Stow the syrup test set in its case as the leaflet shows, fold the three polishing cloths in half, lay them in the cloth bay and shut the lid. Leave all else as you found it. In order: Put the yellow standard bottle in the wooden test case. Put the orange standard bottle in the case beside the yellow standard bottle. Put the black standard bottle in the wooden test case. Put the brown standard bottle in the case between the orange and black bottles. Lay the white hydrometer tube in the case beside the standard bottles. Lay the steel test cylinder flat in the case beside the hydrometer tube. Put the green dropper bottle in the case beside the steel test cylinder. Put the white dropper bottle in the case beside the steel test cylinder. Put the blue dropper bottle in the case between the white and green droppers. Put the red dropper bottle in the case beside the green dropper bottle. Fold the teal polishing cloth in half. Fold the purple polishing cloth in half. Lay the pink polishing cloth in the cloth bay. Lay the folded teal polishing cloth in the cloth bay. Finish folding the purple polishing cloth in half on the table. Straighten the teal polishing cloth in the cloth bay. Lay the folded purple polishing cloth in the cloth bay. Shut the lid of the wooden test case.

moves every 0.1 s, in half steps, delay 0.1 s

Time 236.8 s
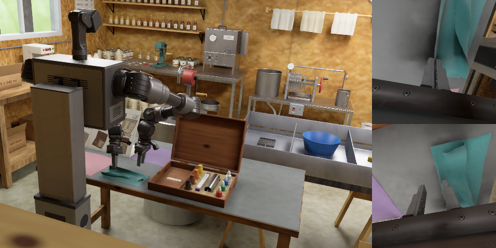C518 R449711696487599505465500406032e513619677 L412723704507588454469458415003e357625735

R502514495
R506526489497500497500
R509532486495500498500
R509536486493500498500
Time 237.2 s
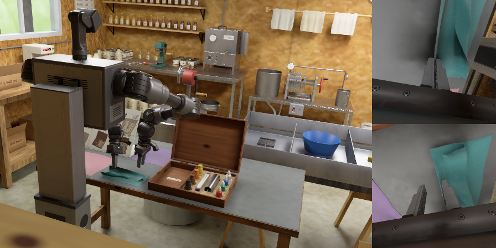C518 R450713695488599504465499406032e513620677 L412723704507588454469458415003e357625735

R508534488
R503528492497500499500
R502520495
R499516498e494504502
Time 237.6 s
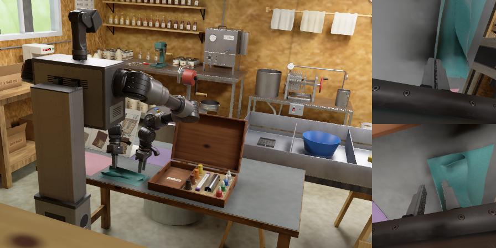C518 R451720693489599500465497406032e512624675 L412723704507588454469458415003e357625735

R502514499
R500514500
R500514500
R500514500
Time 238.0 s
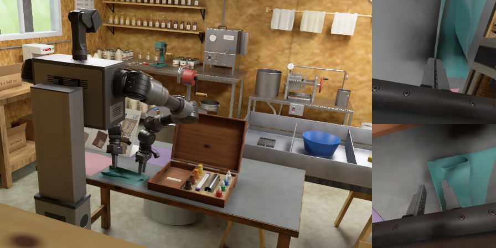C518 R451723693489599500465496406032e511625675 L412723704507588454469458415003e357625735

R500512500
R500508500
R500506500
hold
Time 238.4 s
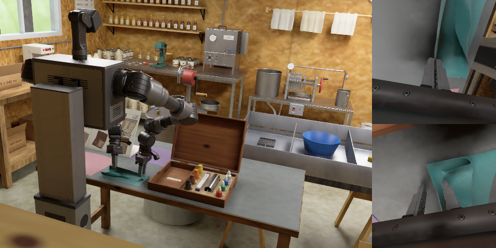C518 R451726693489599500465497406032e510626675 L412723704507588454469458415003e357625735

hold
hold
R499502498500500500494
R499500496
R498500494500500500492
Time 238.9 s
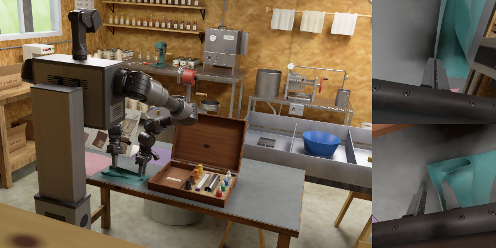C518 R451726693489599500465496406032e510627675 L412723704507588454469458415003e357625735

R499502496500500500492
R498502494
R498500494500500500496
R498500494
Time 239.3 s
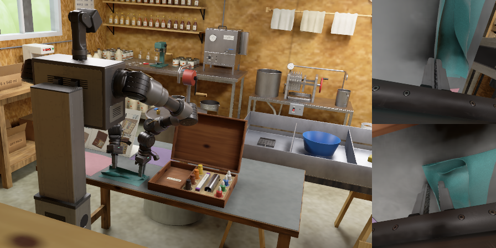C518 R451726692489599500465496406018e510627674 L412723704507588454469458415003e357625735

R499502496500500500496
R498502494
R498500494500500500497
R497500493
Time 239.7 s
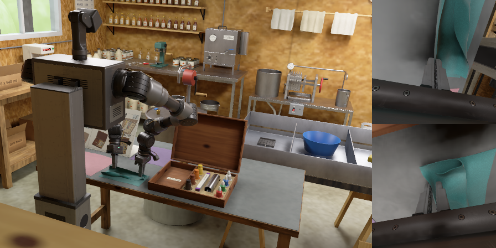C518 R451726691489599500465496406009e510627674 L412723704507588454469458415003e357625735

R497502493500500500497
hold
hold
hold
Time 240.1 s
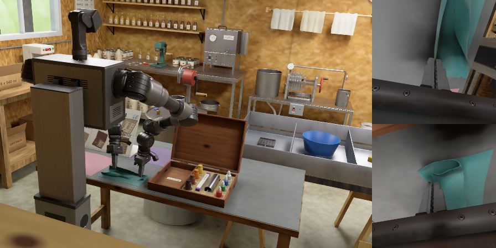C518 R450726690489599500465496406002e510627674 L412723704507588454469458415003e357625735

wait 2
R499498498 L499498498502500499500
R499494496503500501500 L499496496504500500500e500490504
R499490496 L499492496509500501500
R498484494503500503500 L498490494511502500500
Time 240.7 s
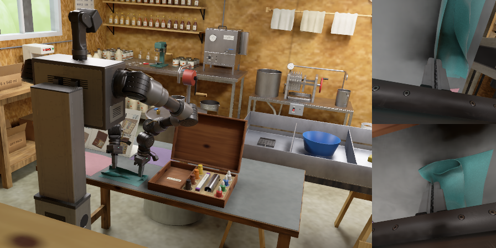C518 R450725689489599500465496406002e511627673 L412723703507589455469459414003e357624735

R497478493503500503500 L497488493515502500500
R496474491505500502500 L496484491517502500500
R496474489505500502500 L496482489517502500500
R496474489503500503500 L494480490516502498500
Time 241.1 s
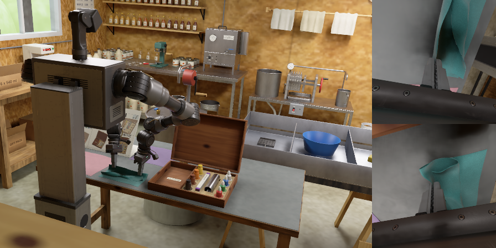C518 R450721688487599503465498406002e513626672 L411720702507593464468468411003e356622737

R495472487501500504500 L496478489514502497500
R494468485501500504500 L495474487514500497500
R493468483 L493470483513500495500
R493466483501500502500 L492466480513500495500
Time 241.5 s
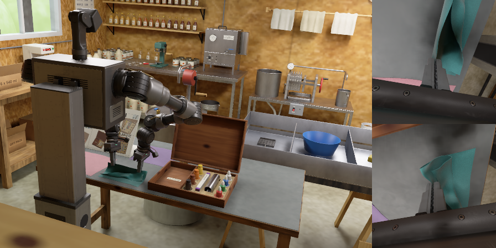C518 R449717685485599505465499406002e516624671 L411717700508596473466477409003e355620738

R493466481501500502500e507482508 L492464480510500494500
R492466480501500502500e506482509 L495466481510500494500
R493466481501500502500e506482509 L493466481510500494500
R493464481501500502500 L494466479509500494500
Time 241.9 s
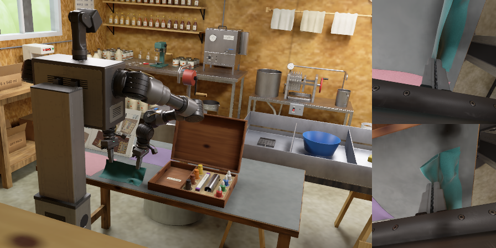C518 R447709681484598506465500406002e517621672 L409709696512598482466487407003e354617740

R492466480501500502500 L492466480509500494500
R492466480501500504500 L492466480507500495500
R492466480 L492466480507500495500
R492466480501500502500 L493466477505500496500
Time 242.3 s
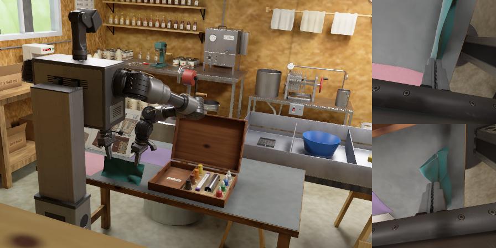C518 R446702677482598507465500406002e518618673 L407702692516598488465494406003e354614741

R491466478501500502500 L493466477505500496500e519478503
R491468478 L491466478503500497500e520476503
R492470480501500502500 L492470480503500497500e520480501
R493474483 L493476481503500497500e519484499
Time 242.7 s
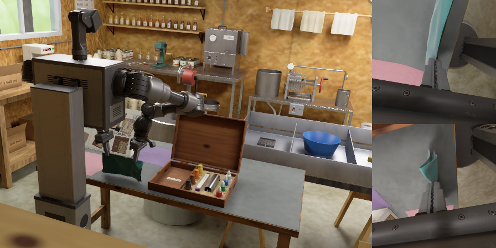C518 R444696674481598507465500406002e518614675 L406696688519598491465498406003e358610741

R495482487501500502500 L495482487503500497500
R497488493 L497488493
R499494496 L499494496
hold
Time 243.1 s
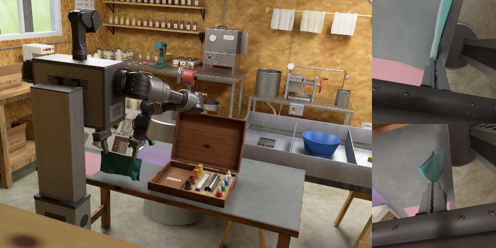C518 R443691670479598508465500406002e517612677 L405691685521597493466500406003e361608741

hold
hold
hold
hold
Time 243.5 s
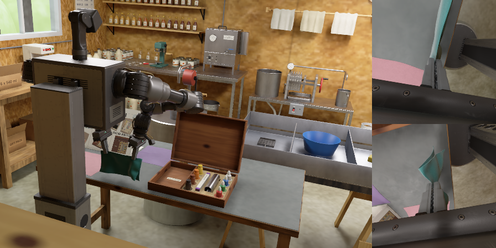C518 R443691670479598508465500406002e517612678 L405691684521597492466500406003e361608741

hold
hold
hold
hold
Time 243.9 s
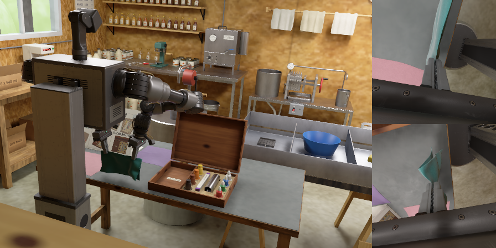C518 R443691670479598508465500406002e517612678 L405691684521597492466500406003e361608741

hold
R499500498
R499502496499500498500 L499502496501500502500
R496506491499500496500 L497506493501500504500
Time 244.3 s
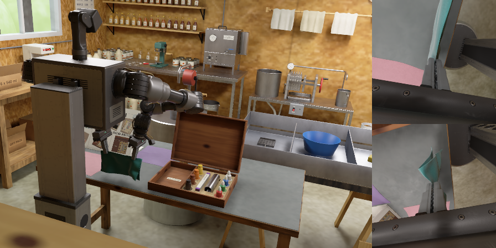C518 R443691670479598508465500406002e517612678 L405691684521597492466500406003e361608741

R494510485498500494500e471500529 L494512485502500506500
R494516479496500491500e456500541 L492516480504500509500
R493518477496500489500e443494551 L490518476504500511500
R492518475496500489500e438500546 L490518476504500511500e555498476
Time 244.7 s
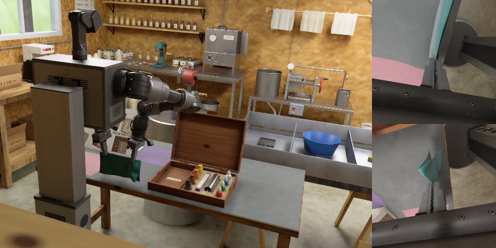C518 R442693668483598506465500406002e511612682 L404693682517598494466500406003e365609739

R495518481494500491500e452506532 L493520481504500509500e539500480
R497520488493500494500 L496520489501500508500e523506487
R503522501492500497500 L501520502496500506500
R505522513492500501500 L505520513493500505500
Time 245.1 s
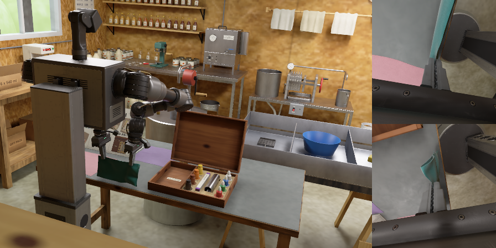C518 R441697664489599503465499406002e502613689 L402697678511599496466500406003e373610735

R508522520493500503500 L506522521493500503500
R506520521493500503500 L506522521493500503500
R508520520493500503500e528512472 L508520520491500504500
R508520520491500504500e526512473 L508520520491500504500
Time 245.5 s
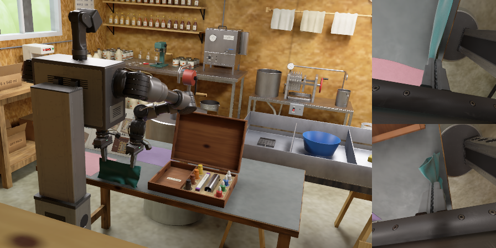C518 R442701667488599497465493407002e507615684 L403701681508599491466494406003e368612737

R508522520491500504500 L509520522490500502500
R508522520491500504500 L507522523490500502500
R507520523491500504500 L507520523491500504500
R507520523491500504500 L506520521491500504500
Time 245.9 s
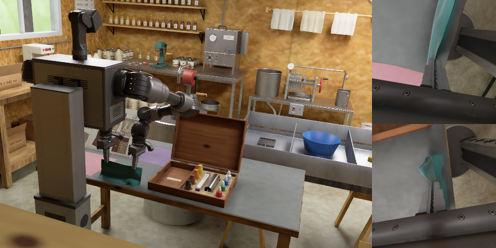C518 R444705671486599491465487407002e511617680 L405705686505599484466487407003e363614738

R508520520491500504500 L508520520491500504500
R507520519491500504500 L508522520491500504500
R508520520489500504500 L508520520491500504500
R508520520489500504500 L507520523491500504500
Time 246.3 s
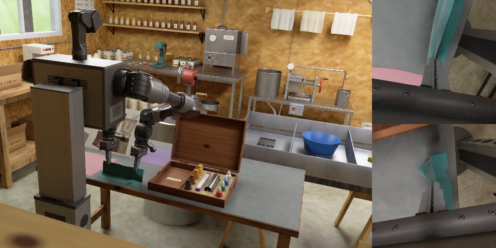C518 R446709675484597485466480408002e512617679 L407710690503597478466480408003e361616738

R509520522491500504500 L507520523490498502500
R506520521491500504500 L509520522490498502500
R506520521491500504500 L508520520491500504500
R508520520491500504500 L508520520491500504500
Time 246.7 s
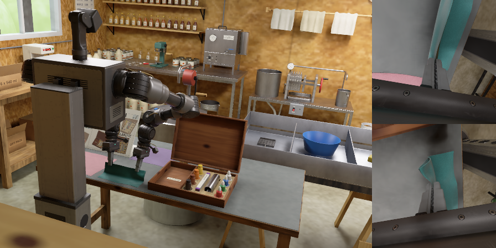C518 R447714680481596478467472410002e512618679 L408714694501596471467473409003e360617738

R511520522491500504500 L506520521491500504500
R509520522491500504500 L508520520491500504500
R506520521491500504500 L508520520491500504500
R508520520492500501500 L508520520491500504500
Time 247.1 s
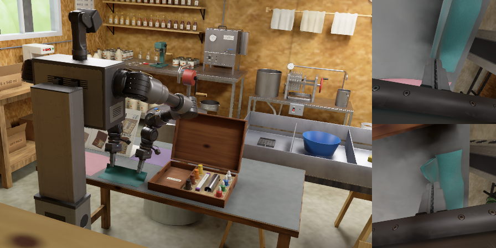C518 R449718684478593471468465412002e509620680 L410718699498594465468466412003e361619736

R508520520492500501500 L507518523493500503500
R507518519493500503500 L506518521493500503500
R506514515493500503500 L504514516494500502500
R504508509 L504508509496500501500
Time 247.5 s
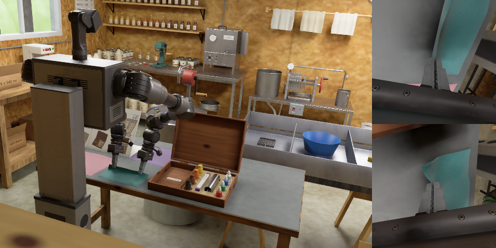C518 R450722688477591466468460414002e505621682 L411722703496591459468460414003e365621734

L501502504
hold
R500500500
L500500500
